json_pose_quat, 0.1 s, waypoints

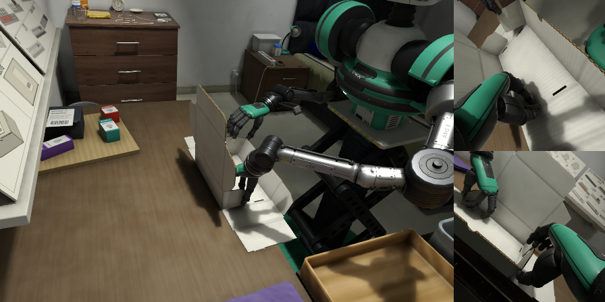R 399 -136 843, 45 13 -88, 85 25 47, 58, tips 15 10 124, 21 83 125, 4 83 125, -13 83 122, -27 85 109. L 486 100 786, 11 19 -98, -6 98 18, 27, tips 15 -34 125, 20 -46 120, 5 -106 124, -13 -107 121, -28 -103 103. Base. Camera 823 692 1402, -34 -75 -56, -93 34 11
{"right": {"position": [0.399, -0.136, 0.843], "rotation": [0.148, 0.581, 0.777, 0.192], "gripper": 0.058, "thumb": [0.015, 0.010, 0.124], "index": [0.021, 0.083, 0.125], "middle": [0.004, 0.083, 0.125], "ring": [-0.013, 0.083, 0.122], "little": [-0.027, 0.085, 0.109]}, "left": {"position": [0.486, 0.100, 0.786], "rotation": [0.055, -0.025, 0.994, 0.092], "gripper": 0.027, "thumb": [0.015, -0.034, 0.125], "index": [0.020, -0.046, 0.120], "middle": [0.005, -0.106, 0.124], "ring": [-0.013, -0.107, 0.121], "little": [-0.028, -0.103, 0.103]}, "base": [0.000, 0.000, 0.000]}

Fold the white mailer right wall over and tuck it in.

{"right": {"position": [0.416, -0.125, 0.841], "rotation": [0.165, 0.632, 0.735, 0.182], "thumb": [0.015, 0.011, 0.124]}, "left": {"position": [0.485, 0.102, 0.780], "rotation": [0.050, -0.025, 0.994, 0.095], "gripper": 0.013, "thumb": [0.017, -0.052, 0.119], "index": [0.020, -0.035, 0.114], "middle": [0.004, -0.107, 0.125], "little": [-0.028, -0.105, 0.102]}}
